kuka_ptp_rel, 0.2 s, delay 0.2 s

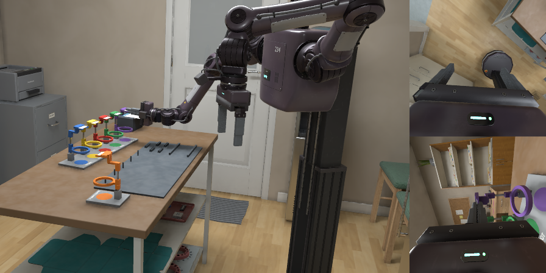R joints 46 66 -114 54 54 -38 19, 535 -700 165, 80 -59 3, 2 -2 -100, 1. L joints -17 127 17 112 -72 31 128, 423 374 352, 0 0 -100, 0 -100 0, 110. Torso joints 819. Base. Camera 818 1394 661, -29 -91 -28, -96 29 5

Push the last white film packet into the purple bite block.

R: GRIP(17.9)
